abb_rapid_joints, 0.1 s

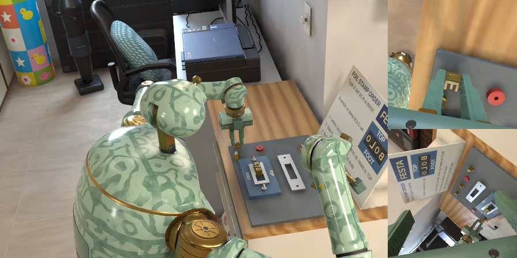R joints 90 49 -31 127 -129 110 -81, 504 -161 322, 53 53 -66, -68 -21 -71, 110. L joints 82 73 -68 104 -133 110 71, 498 411 45, 0 0 -100, 97 -23 0, 20. Torso joints 177. Camera -98 -987 1096, 25 80 -54, 93 -36 -10
T_ROB_R: MoveAbsJ [90.0,49.4,-30.9,127.2,-128.8,109.7,-80.5], vmax, fine, tool0;
T_ROB_R: g_MoveTo 110.0;
T_ROB_L: MoveAbsJ [82.5,72.7,-68.2,104.4,-132.7,110.3,71.2], vmax, fine, tool0;
T_ROB_L: g_MoveTo 20.0;
Set_torso [177.0];

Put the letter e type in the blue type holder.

T_ROB_L: MoveAbsJ [88.7,72.5,-68.9,105.3,-133.3,117.2,58.3], vmax, fine, tool0;
T_ROB_L: g_MoveTo 0.0;
